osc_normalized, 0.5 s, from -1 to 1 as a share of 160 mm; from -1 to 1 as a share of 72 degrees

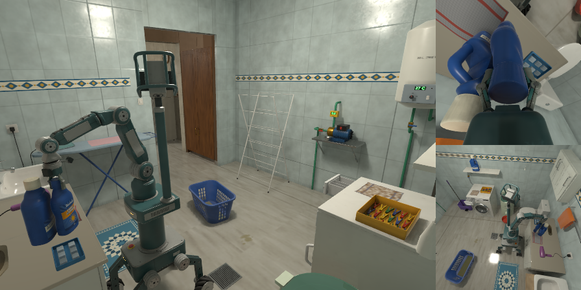R 455 112 1079, -2 0 -100, -63 78 1, 48. Base. Camera 516 1332 1553, -61 -74 -29, -76 65 -2

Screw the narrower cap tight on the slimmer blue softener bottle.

[-0.006, -0.006, -0.127, -0.010, 0.010, -0.286, -0.14, 0.000, 0.000, 0.000]
